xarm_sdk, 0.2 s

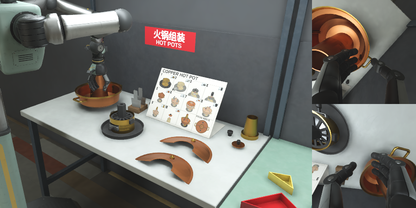R 441 -3 188, 2 5 -100, -53 84 3, 36, tips 0 -28 145, 23 26 146, 0 26 146, -23 26 146. L 606 286 216, 1 -1 -100, 73 68 0, 31, tips 0 26 144, 23 -23 146, 0 -23 146, -23 -24 146. Base. Camera -246 -1364 748, 57 71 -40, 78 -62 1
right.set_servo_cartesian([440.8, -3.4, 187.7, 178.3, 2.4, -147.8])
right.set_gripper_position(241)
right.move_thumb(0.0, -27.6, 144.7)
right.move_index(23.0, 25.6, 146.3)
right.move_middle(0.0, 25.8, 146.3)
right.move_ring(-23.0, 26.4, 146.2)
left.set_servo_cartesian([606.3, 286.2, 216.1, -180.0, 0.4, 132.9])
left.set_gripper_position(210)
left.move_thumb(0.0, 25.6, 143.8)
left.move_index(23.0, -23.2, 145.8)
left.move_middle(0.0, -23.3, 145.8)
left.move_ring(-23.0, -23.6, 145.8)
base.move(0.0, 0.0, 0.0)

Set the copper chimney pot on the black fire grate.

right.set_servo_cartesian([438.1, 16.2, 185.9, 178.2, 1.4, -163.8])
right.move_thumb(0.0, -27.7, 144.7)
right.move_index(23.0, 25.4, 146.3)
right.move_middle(0.0, 25.6, 146.3)
right.move_ring(-23.0, 26.2, 146.2)
left.set_servo_cartesian([612.9, 284.5, 198.9, -179.9, 0.4, 135.4])
left.set_gripper_position(244)
left.move_thumb(0.0, 28.0, 144.7)
left.move_index(23.0, -25.5, 146.4)
left.move_middle(0.0, -26.1, 146.4)
left.move_ring(-23.0, -26.4, 146.4)
base.move(-0.1, -0.1, 0.0)
